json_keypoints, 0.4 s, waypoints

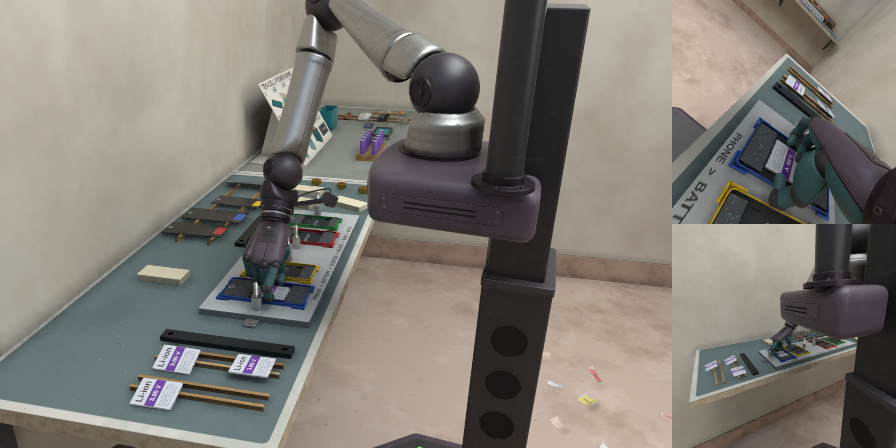R 335 100 16, 0 -1 -100, -13 99 -1, 29, tips 16 17 107, 16 78 108, 6 44 64, -10 42 57, -22 41 52. Base. Camera -99 981 573, 31 -87 -39, -94 -34 1
{"arm": {"points": [334.6, 100.5, 136.4, 337.9, 75.3, 16.6, 331.6, 123.8, 16.2], "thumb": [15.6, 17.2, 106.7], "index": [16.2, 77.7, 108.2], "middle": [6.0, 44.5, 64.3], "ring": [-10.3, 41.8, 57.4], "little": [-21.6, 40.9, 52.4]}, "base": [0.0, 0.0, 0.000]}

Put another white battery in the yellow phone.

{"arm": {"points": [334.4, 100.0, 192.9, 337.7, 74.4, 73.1, 331.3, 124.3, 72.8], "thumb": [15.1, 15.6, 107.3], "index": [16.1, 79.3, 108.7], "middle": [6.0, 43.8, 71.2], "ring": [-10.3, 40.8, 61.4], "little": [-20.6, 39.3, 56.6]}, "base": [0.1, 0.0, 0.000]}
